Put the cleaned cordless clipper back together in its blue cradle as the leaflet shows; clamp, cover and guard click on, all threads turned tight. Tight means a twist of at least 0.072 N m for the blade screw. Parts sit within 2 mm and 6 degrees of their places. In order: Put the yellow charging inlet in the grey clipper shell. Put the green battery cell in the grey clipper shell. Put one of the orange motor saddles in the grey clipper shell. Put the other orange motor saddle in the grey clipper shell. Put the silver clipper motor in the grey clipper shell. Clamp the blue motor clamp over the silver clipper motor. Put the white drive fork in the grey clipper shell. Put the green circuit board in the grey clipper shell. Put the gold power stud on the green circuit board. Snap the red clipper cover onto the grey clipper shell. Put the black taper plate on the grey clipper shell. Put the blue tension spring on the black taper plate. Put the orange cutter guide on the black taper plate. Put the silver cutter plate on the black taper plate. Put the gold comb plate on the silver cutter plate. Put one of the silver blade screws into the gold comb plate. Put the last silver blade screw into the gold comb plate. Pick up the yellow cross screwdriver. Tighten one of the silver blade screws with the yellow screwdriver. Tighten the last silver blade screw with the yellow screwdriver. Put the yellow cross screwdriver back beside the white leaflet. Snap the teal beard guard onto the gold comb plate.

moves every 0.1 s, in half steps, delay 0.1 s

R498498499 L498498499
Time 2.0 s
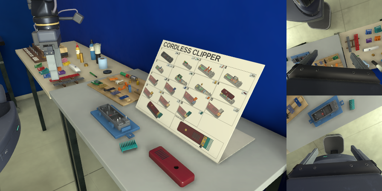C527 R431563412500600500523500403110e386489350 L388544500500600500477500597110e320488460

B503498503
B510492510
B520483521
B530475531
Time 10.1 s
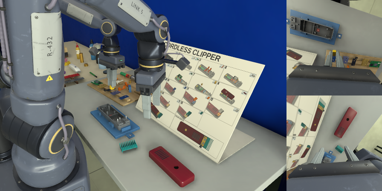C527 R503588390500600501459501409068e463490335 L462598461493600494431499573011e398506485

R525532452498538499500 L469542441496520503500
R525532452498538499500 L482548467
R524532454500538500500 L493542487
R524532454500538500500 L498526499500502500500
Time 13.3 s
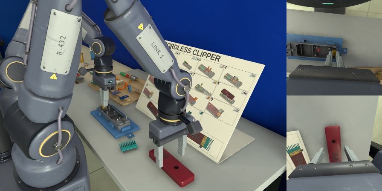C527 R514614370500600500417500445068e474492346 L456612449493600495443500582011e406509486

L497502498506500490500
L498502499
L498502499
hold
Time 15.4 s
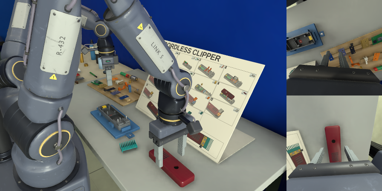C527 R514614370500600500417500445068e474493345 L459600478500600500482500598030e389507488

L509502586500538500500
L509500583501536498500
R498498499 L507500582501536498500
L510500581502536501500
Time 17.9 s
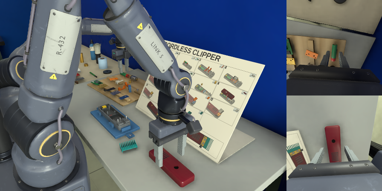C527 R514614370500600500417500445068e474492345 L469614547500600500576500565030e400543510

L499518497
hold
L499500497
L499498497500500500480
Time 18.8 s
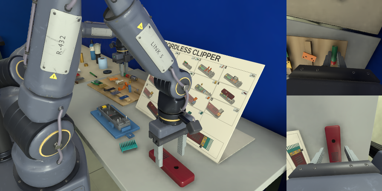C527 R514614370500600500417500445068e474492345 L469618546500600500576500565017e400545511

hold
L498498499500500500493
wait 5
L499498497
hold
hold
L499462497
L498428495
L498410487
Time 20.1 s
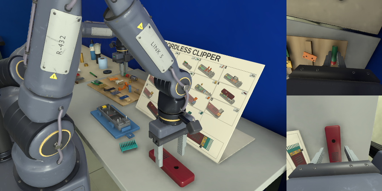C527 R514614370500600500417500445068e474492345 L469616546500600500576500565017e400544511

L497416473
L495440440500502500500e477458485
L493470407500504500500e464460487
L491492389
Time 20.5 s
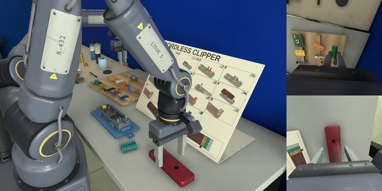C527 R514614370500600500417500445068e474492345 L468599540500600500576500565017e397534507

L491498385500504500500
L491502385
L491502385497502501500
L490500382497504501500e491474483
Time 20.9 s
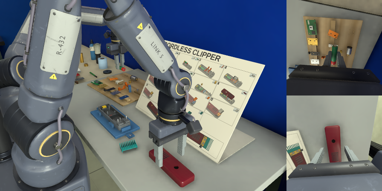C527 R514614370500600500417500445068e474492345 L466599517500600501578499563017e390525503

L490500382
L491500385500502500500
L492500383500504500500
L491500385
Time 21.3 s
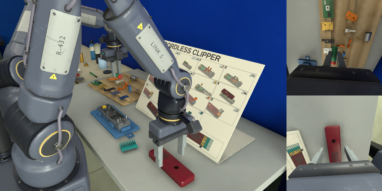C527 R514614370500600500417500445068e474492345 L465599493500600501579500561017e389519499

L491502385498504499500e521486487
L491502385e527490488
L491502385e536490486
L490500382500502500500
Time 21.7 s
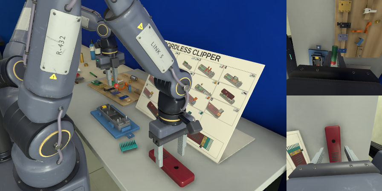C527 R514614370500600500417500445068e474492346 L463600469500600501581499559017e394515495

L490504387500504500500
L493526407497504501500
L494548428497502501500
L496556459
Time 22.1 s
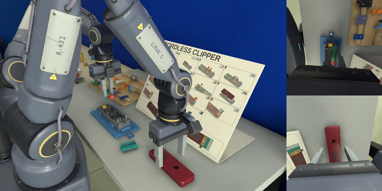C527 R514614370500600500417500445068e474492346 L461602446500600501582500558017e404513491

L496548486
L498528499
hold
L498498499
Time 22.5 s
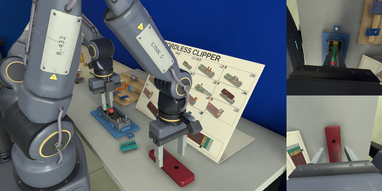C527 R514614370500600500417500445068e474492346 L461612441500600500582500557017e412517491

Le500506504
hold
hold
hold
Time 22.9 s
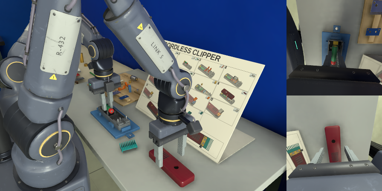C527 R514614370500600500417500445068e474493345 L461612441500600500582500557017e412518491

hold
L499500502
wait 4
L498500499
L498502499
L498506499
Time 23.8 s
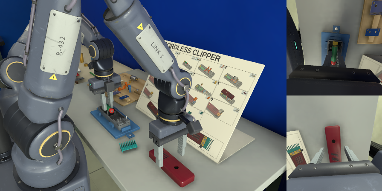C527 R514614370500600500417500445068e474492345 L461612441500600500582500557017e412518492

L499508497
L499506497
L501504498
L498502499
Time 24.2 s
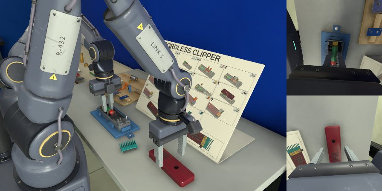C527 R514614370500600500417500445068e474492345 L461614441500600500582500557017e414518492

L498504499
L498506499
L498506499
L498506499
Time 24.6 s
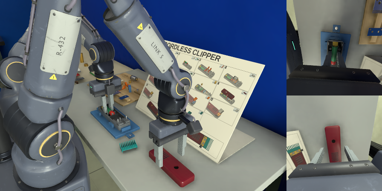C527 R514614370500600500417500445068e474492345 L461615441500600500582500557017e414519492

L498506499
hold
hold
hold
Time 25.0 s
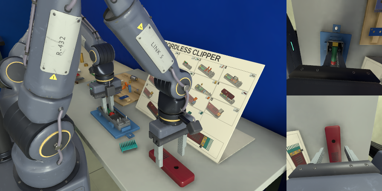C527 R514614370500600500417500445068e474492345 L461616441500600500582500557017e415520492

L497498501500502500510
L497498501500500500505
hold
L498500499
hold
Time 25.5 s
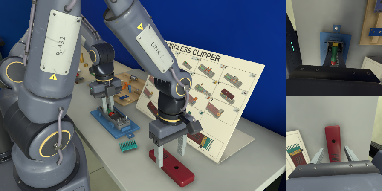C527 R514614370500600500417500445068e474492345 L461616441500600500582500557018e415519492

hold
L498482499
L498452499
L501430507
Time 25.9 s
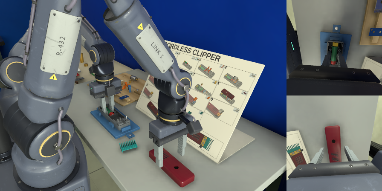C527 R514614370500600500417500445068e474493345 L461615441500600500582500557022e414519492

L503424520499502497500e447474500
L507440545494502494500
L511468575488502493500
L514492593484502491505
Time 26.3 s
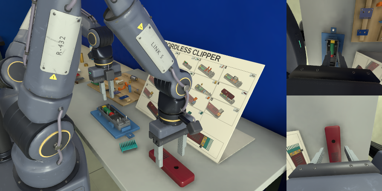C527 R514614370500600500417500445068e474492346 L462601445502600498582499557022e403514492

L517500601485502489500
L517502601487502490500
L515502596487500490500e458540534
L515502596487500490494e464546535
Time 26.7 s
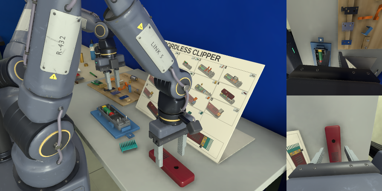C527 R514614370500600500417500445068e474492345 L466600466508599487583500555027e391518498

L516500598485502489500
L518500599485502489500
L515502596487502490500
L516502598487502490500
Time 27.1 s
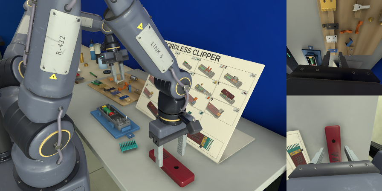C527 R514614370500600500417500445068e474492345 L470600486515596476584501554022e384528505

L517500597487502490500
L514514586489500491500
L510536568491500492500e512560523
L506552542494500494500e510556519
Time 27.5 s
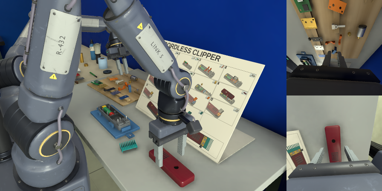C527 R514614370500600500417500445068e474492345 L473602507521592467585500553021e385539510

L504550518e507540513
L501534503
L499514497
hold
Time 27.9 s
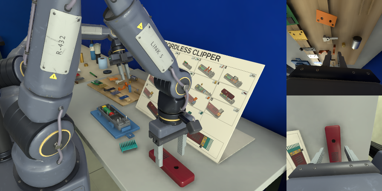C527 R514614370500600500417500445068e474492345 L474611513523590464585500553021e386547513

L499498497
hold
hold
hold
L499498497
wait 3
L498510499
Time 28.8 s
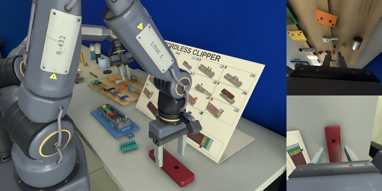C527 R514614370500600500417500445068e474492345 L474612512523591464585500553021e386547513

L498520499500502500480
L498516499
L498504499
hold
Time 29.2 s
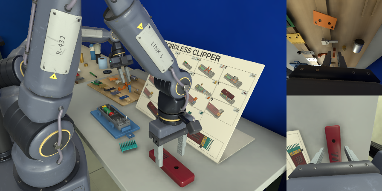C527 R514614370500600500417500445068e474492345 L474615513522591464585500553015e386549514

hold
hold
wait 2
L498464499
L499430497
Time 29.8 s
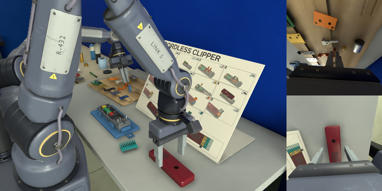C527 R514614370500600500417500445068e474492345 L474615512522591464585500553007e386549514

L499416490
L499422481500498500500
L497446469500484500500e482466488
L496468454498472499500
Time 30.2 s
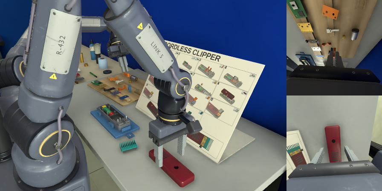C527 R514614370500600500417500445068e474492345 L474598510523591465584500554007e385540511

L495486440497464498500
L495494431497462496500
L495500431499462497500
L494500428499462497500
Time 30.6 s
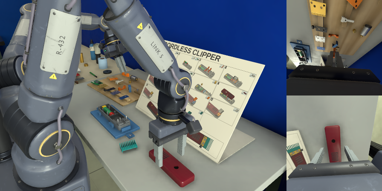C527 R514614370500600500417500445068e474492345 L473596498533590471567499574007e378532507

L493500430497462498500
L493500430497462498500
L492500432499462497500
L492500432499462497500
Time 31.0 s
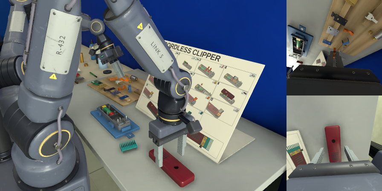C527 R514614370500600500417500445068e474492346 L472597483541589480544500590007e374520499

L492500432499462497500
L494500433499462497500e520442440
L493500430499460497500
L492498432499462497500
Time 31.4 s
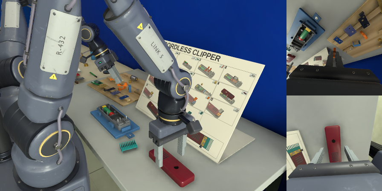C527 R514614370500600500417500445068e474492346 L471597469547588493517499599007e377506487

L491498431499462497500
L491500431499460497500
L491500433499460497500
L490500432499460497500
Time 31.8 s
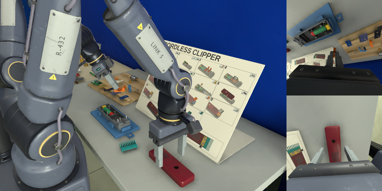C527 R514614370500600500417500445068e474493345 L469597455548587506489499599007e383497474

L490500432499462497500
L491500431499460497500
L490502432499460497500
L490506435499462497500e589508481
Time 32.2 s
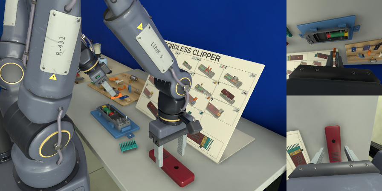C527 R514614370500600500417500445068e474493346 L467597441546586520462499592007e394495469

L492520445499468497500e594516479
L493538459501476498500
L494546478500488500500
L496544491
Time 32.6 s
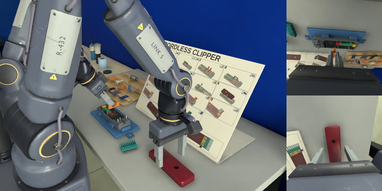C527 R514614370500600500417500445068e474492346 L466603431542586529444499583007e413498464

L497528498
hold
hold
L497498501
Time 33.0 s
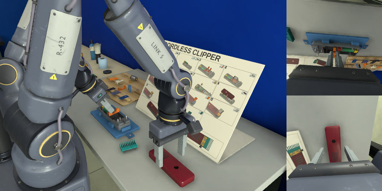C527 R514614370500600500417500445068e474492346 L466608430542586529443500582007e421501463

hold
hold
L497500501
L496500503
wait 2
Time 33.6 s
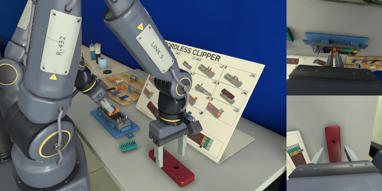C527 R514614370500600500417500445068e474492345 L466608430542586529443500582007e421501463

hold
L499498502
L499500502
L499502502
L500506500
L498506499
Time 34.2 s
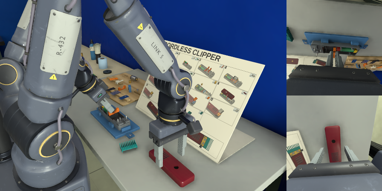C527 R514614370500600500417500445068e474492345 L466608431542586529443500582007e421501463

L495504497
L494504499501500498500
L497506498
L498506499500500504500
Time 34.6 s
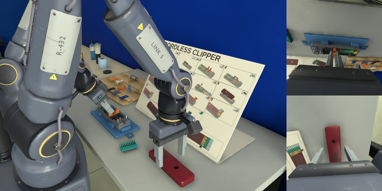C527 R514614370500600500417500445068e474492345 L465609431542586529443500582007e422501463

L500506500499498513500
L502508501502498517500
L500510500505500519500
L500510500509500517500
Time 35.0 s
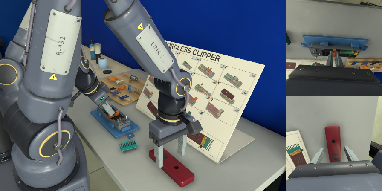C527 R514614370500600500417500445068e474492345 L466611431535589530443495582007e424503463

L500508500508500511500
L498504499504500505500
L498502499
hold
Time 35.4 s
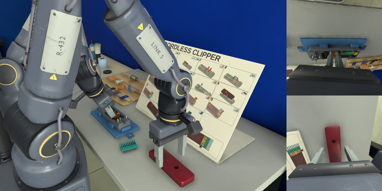C527 R514614370500600500417500445068e474492346 L466613430528590534444486581007e429505461

L501502498
hold
L500502500495500497500
L499500502489500491500
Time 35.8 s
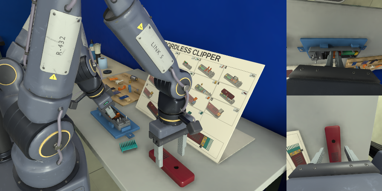C527 R514614370500600500417500445068e474492346 L466613430527590535444486581007e429505461

L499500502485500489500
L496500503484500488500
L496500503489500491500
hold
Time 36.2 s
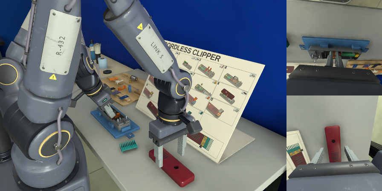C527 R514614370500600500417500445068e474492346 L466613430533591526443497582007e425504465

hold
L500500500500500500510
L500500500500500500505
hold
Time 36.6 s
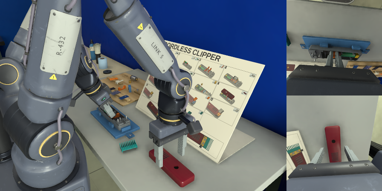C527 R514614370500600500417500445068e474492346 L466613431534591524443500582007e423504466

hold
hold
L496476500
L496444500
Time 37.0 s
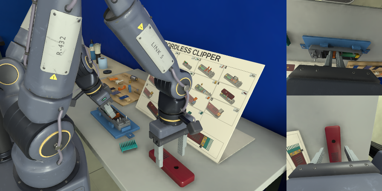C527 R514614370500600500417500445068e474492346 L466613431534591524443500582012e423504466

L498428520497498501500
L500436546494496506508
L499460575491496511500e418492539
L500486594490494513500e434506544
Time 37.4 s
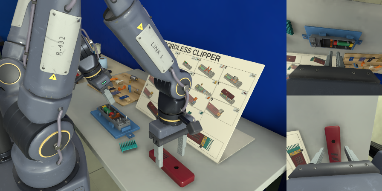C527 R514614370500600500417500445068e474492345 L466600437532592522442500581012e408498468

L500502606489494515500
L499504607489494515500
L499502607489494515500
L500504606489494515500
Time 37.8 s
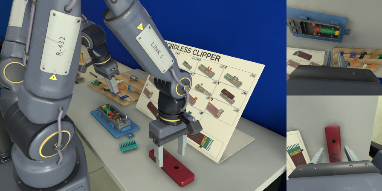C527 R514614370500600500417500445068e474493345 L467600459520597516438500578020e396500477

L500504603488494514500
L500504606487492516500
L500502606488492514500e502536545
L501502604489494515500e507540545
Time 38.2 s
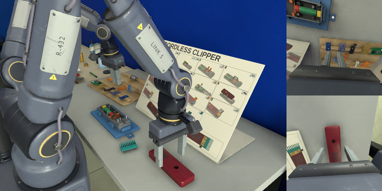C527 R514614370500600500417500445068e474493345 L467601481509599507434501575020e393504484

L500518590490494513500e515542543
L498542572492496509500
L499552543494498506500
L499550518
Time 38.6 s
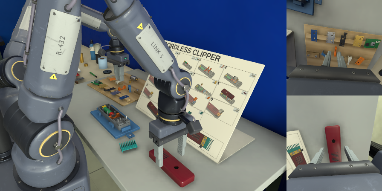C527 R514614370500600500417500445068e474492345 L468607499501600500431500573020e396513493

L499532502
L499512497503500499500
L499500497
hold
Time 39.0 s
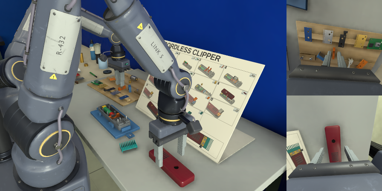C527 R514614370500600500417500445068e474492345 L468613500500600500431500573020e399517496

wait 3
L499498497
hold
hold
L498512499
L498524499500498500480
